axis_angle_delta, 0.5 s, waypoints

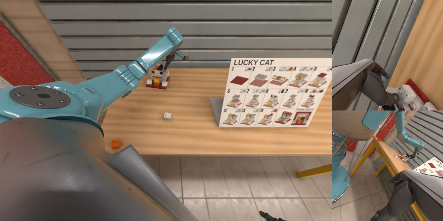R 345 -230 6, 3 17 -99, 17 97 17, 69, tips 15 -11 123, 15 103 124, 6 43 75. L 632 520 98, -18 29 -94, -85 -53 0, 32, tips 16 -15 124, 15 -79 126, 6 -44 74. Base. Head 45 52. Camera 159 53 505, 43 43 -79, 71 -71 0

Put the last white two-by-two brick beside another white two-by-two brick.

right position: 7.7 -2.2 7.3; rotation: -0.19 0.76 -0.62 19.8; gripper: 3.5; thumb: 0.0 2.4 0.1; index: 0.0 -2.4 0.1; middle: 0.0 0.1 0.0
left position: -6.7 -9.8 2.5; rotation: -0.22 -0.47 -0.86 27.4; gripper: 3.2; thumb: 0.0 0.0 0.0; index: 0.0 0.0 0.0; middle: 0.0 0.0 0.0
base: 0.0 0.0 0.0
